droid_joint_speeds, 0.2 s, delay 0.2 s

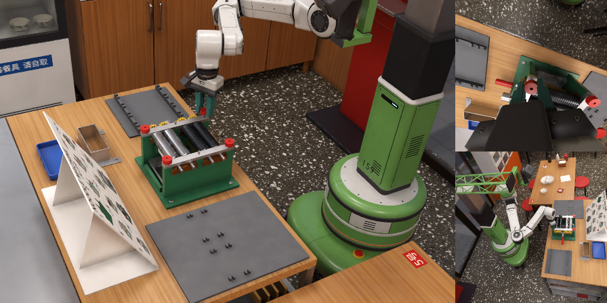R joints 73 79 -97 140 78 -93 -144, 694 -75 983, 0 0 -100, -51 86 0, 26. Torso joints 467. Base. Camera 1356 1221 1953, -40 -68 -61, -89 46 6

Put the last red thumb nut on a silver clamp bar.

[0.00, -0.02, -0.04, -0.01, -0.05, 0.01, -0.01, 1.00, 0.000, 0.000, 0.000, 0.00]
